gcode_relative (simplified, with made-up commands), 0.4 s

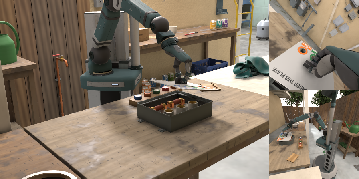R 499 481 146, 8 -1 -100, 62 78 5, 7, tips 16 33 124, 21 56 125, 6 56 125. Base. Camera 1771 571 511, -93 -21 -30, -21 98 -3

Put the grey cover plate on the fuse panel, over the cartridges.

G91 G1 X18.4 Y-21.9 Z2.6 A-0.8 B-1.0 C-0.2 S0.0
